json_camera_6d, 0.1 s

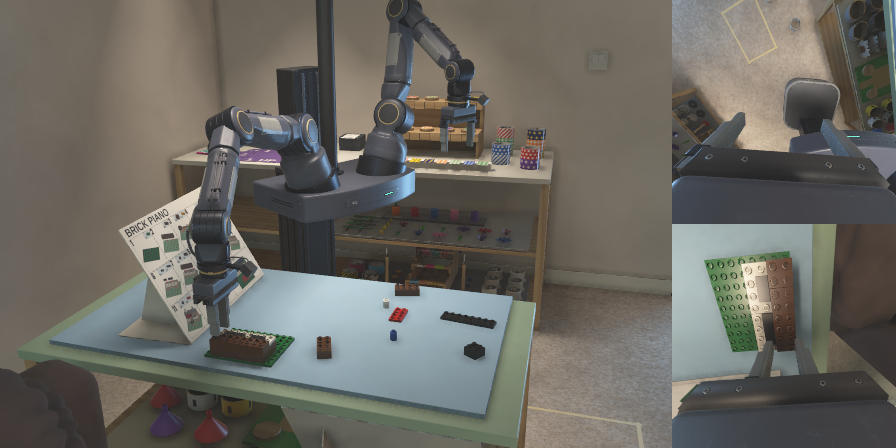R -250 219 1405, 3 95 31, -34 30 -89, 31. L 374 -243 2010, 3 95 31, -76 22 -61, 110. Base. Camera 719, -3 -95 -31
{"right": {"position": [-0.250, 0.219, 1.405], "rotation": [0.941, 0.078, -0.330, -0.338, 0.303, -0.891], "gripper": 0.031}, "left": {"position": [0.374, -0.243, 2.010], "rotation": [0.648, 0.220, -0.729, -0.761, 0.222, -0.609], "gripper": 0.110}, "base": [0.000, 0.000, 0.000]}

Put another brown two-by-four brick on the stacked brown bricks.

{"right": {"position": [-0.220, 0.188, 1.417], "rotation": [0.948, 0.075, -0.309, -0.316, 0.305, -0.898], "gripper": 0.031}, "left": {"position": [0.374, -0.243, 2.010], "rotation": [0.648, 0.219, -0.729, -0.761, 0.222, -0.610], "gripper": 0.110}, "base": [0.000, 0.000, 0.000]}
